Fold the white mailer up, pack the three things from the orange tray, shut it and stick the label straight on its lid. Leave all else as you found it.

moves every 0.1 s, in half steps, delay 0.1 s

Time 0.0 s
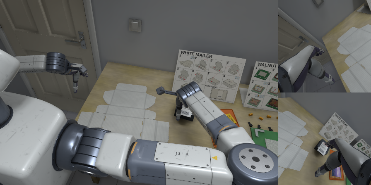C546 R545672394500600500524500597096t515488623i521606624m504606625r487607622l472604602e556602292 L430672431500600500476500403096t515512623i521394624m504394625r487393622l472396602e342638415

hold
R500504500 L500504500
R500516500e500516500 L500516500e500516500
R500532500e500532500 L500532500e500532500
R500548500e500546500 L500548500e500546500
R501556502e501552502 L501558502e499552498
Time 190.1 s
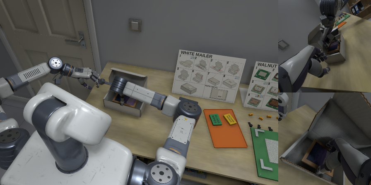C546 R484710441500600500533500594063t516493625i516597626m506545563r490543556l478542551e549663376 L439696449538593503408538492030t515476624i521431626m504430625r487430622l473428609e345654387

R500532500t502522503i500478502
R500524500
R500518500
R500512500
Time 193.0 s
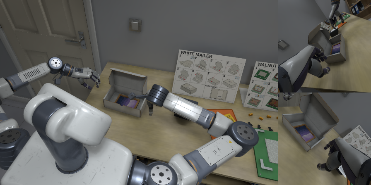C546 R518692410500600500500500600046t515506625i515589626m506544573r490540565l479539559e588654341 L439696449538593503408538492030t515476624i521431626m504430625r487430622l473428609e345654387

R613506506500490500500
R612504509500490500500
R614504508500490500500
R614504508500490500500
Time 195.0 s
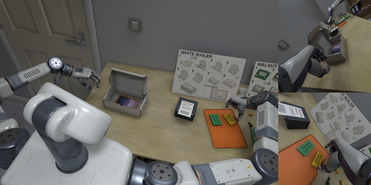C546 R622706413500600500470500595053t515500624i515593626m506544574r490540566l479539560e596655318 L439696449537593503408538492030t515476624i521431626m504430625r487430622l473428609e345654387

hold
hold
R501518502
R501534502500502500500t500501500
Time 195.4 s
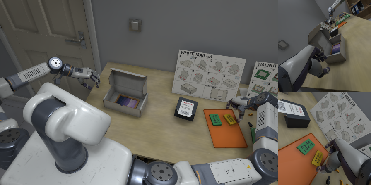C546 R622707413500600500470500595053t515500624i515593626m506544574r490540566l479539560e596655318 L439696449538593503408538492030t515476624i521431626m504430625r487430622l473428609e345654387

R499542503t500506500i501496500m500500499r500500499l500500499
R501538502t500502500i500498500m500499500r500500501l501500500
R501534502t500505500i500496500m500500499r500500499e497504502
R500530500t500499500i500501500m500500501r500500501
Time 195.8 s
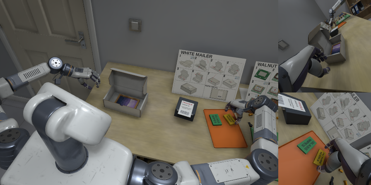C546 R622714413500600500470500596048t515504624i515590626m506543574r490540566l479539559e596658320 L439696449538593503408538492030t515476624i521431626m504430625r487430622l473428609e345654387

R500518500i500501500
hold
hold
hold
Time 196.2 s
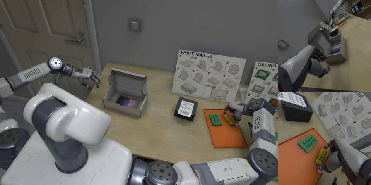C546 R622717413500600500470500596049t515503624i515591626m506544575r490540566l479539560e596658320 L439696449538593503408538492030t515476624i521431626m504430625r487430622l473428609e345654387

Rt500505500i500496500
hold
Rt500505500
Rt500505500i500496500
hold
Rt500504500i500496500
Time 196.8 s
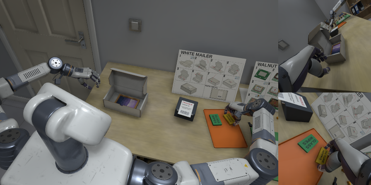C546 R622717413500600500470500596041t515509624i515586626m506544575r490540566l479539560e596658320 L439696449538593503408538492030t515476624i521431626m504430625r487430622l473428609e345654387

Rt500503500i500498500m500500499r500500499
Rt500507500i500493500m500500497r500500498l500500498
Rt500511500i501489500r500500497l500500497
Rm500500497r500500497
Rt500512499i501488499m500500497r500500497l501500497
Rm500500497r500500497
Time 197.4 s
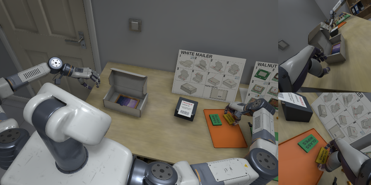C546 R622717413500600500470500596039t515510625i515585626m506544571r490540563l479539557e596658320 L439696449538593503408538492030t515476624i521431626m504430625r487430622l473428609e345654387

Rm500500497r500500497l501501498
Rt501512499m500500497r500500497l500500498
hold
Rm500500497r500501497l500500498
R500498500
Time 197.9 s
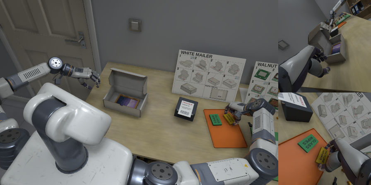C546 R622717413500600500470500596039t515510624i515585625m506544567r490540559l479539554e596658320 L439696449538593503408538492030t515476624i521431626m504430625r487430622l473428609e345654387

R500490500m500500497l500501498
R500470500
R500448500m500501498r499501499l500501499
R498430501
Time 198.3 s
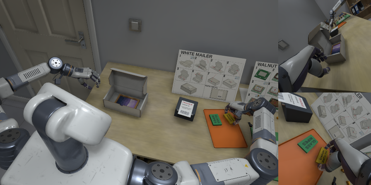C546 R622714413500600500470500596039t515510624i515585625m506544564r490541557l479540552e596656319 L439696449538593503408538492030t515476624i521431626m504430625r487430622l473428609e345654387

R493424500
R478430500500502500500r500502499l500501499
R458442498500504500500
R431462496500506500500
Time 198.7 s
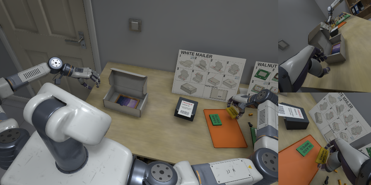C546 R621701413500600500471500596039t515510624i515585625m506545563r490542556l478541551e597653317 L439696449538593503408538492030t515476624i521431626m504430625r487430622l473428609e345654387

R409478494500508500500
R393490492500510500500
R389496493501510502500
R387496494501510502500e503488479
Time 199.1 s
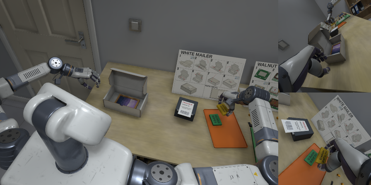C546 R604696412501600500476501597039t515510624i515585625m506545563r490543556l478542550e598650310 L439696449538593503408538492030t515476624i521431626m504430625r487430622l473428609e345654387

R387498494501508502500
R387496494500510500500
R386496492498510501500
R387496494498510501500
